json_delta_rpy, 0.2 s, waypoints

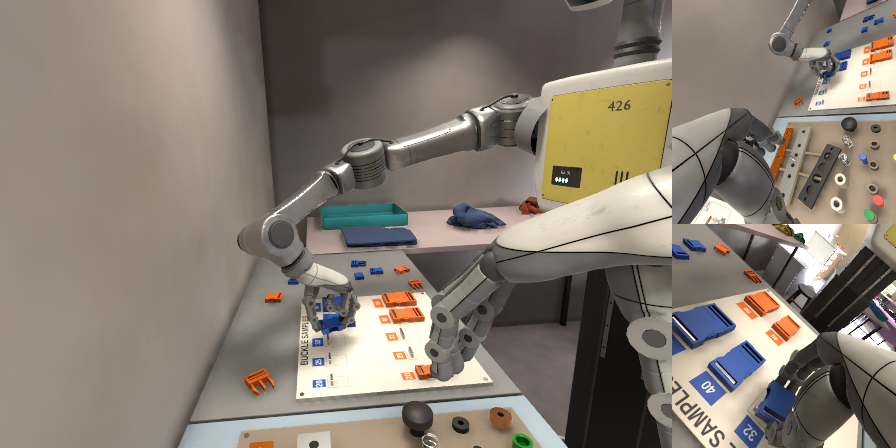R 612 -150 855, 0 -1 -100, -100 0 0, 38, tips 14 22 134, 26 76 135, 7 76 135, -11 47 60. L 602 343 1066, 0 0 -100, -50 86 0, 104, tips 9 10 133, 25 -112 135, 6 -113 135, -11 -113 131. Base. Camera 789 488 1224, -29 -93 -23, -95 30 -4

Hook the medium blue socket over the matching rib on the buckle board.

{"right": {"position": {"x": -8.3, "y": 0.8, "z": -11.5}, "rotation": {"roll": 0.4, "pitch": 0.1, "yaw": -11.2}, "grip": 0.23, "thumb": {"thumb_x": 0.9, "thumb_y": 10.7, "thumb_z": -1.9}, "index": {"index_x": -1.4, "index_y": -5.0, "index_z": -1.0}, "middle": {"middle_x": -0.4, "middle_y": -5.1, "middle_z": -1.7}, "ring": {"ring_x": 0.0, "ring_y": -0.7, "ring_z": 0.3}}, "left": {"position": {"x": 0.2, "y": 0.5, "z": -0.2}, "rotation": {"roll": 0.1, "pitch": 0.0, "yaw": 0.0}}, "base": {"forward": -0.3, "left": 0.0, "turn_left": 0.0}}
